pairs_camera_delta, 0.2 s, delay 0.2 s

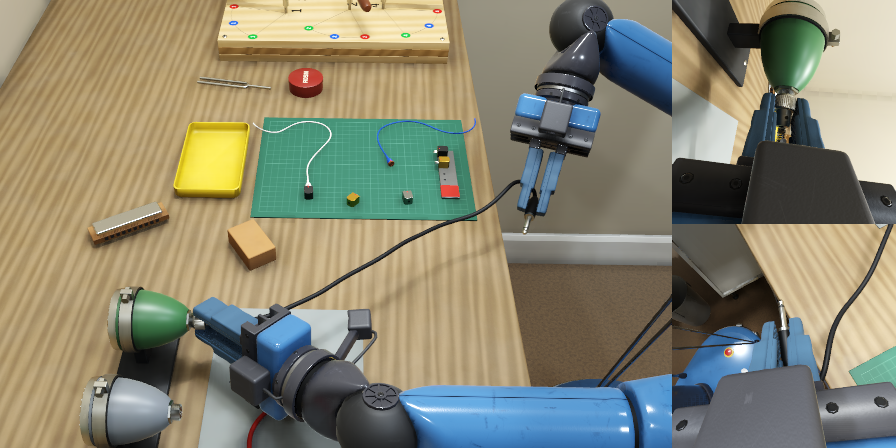R 236 -25 925, -28 96 -6, -93 -25 25, 11. L -130 102 806, -75 -35 56, 2 -86 -51, 18. Base. Camera 709, 0 -72 -70

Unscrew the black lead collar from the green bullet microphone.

R: position x=+0 y=-1 z=+0 rotation rx=-0.1 ry=+0.0 rz=+0.0 grip=-11 | L: position x=+0 y=-2 z=+1 rotation rx=+2.0 ry=+0.4 rz=-0.4 grip=+15 | base forward=+0 left=+0 turn_left=+0.0
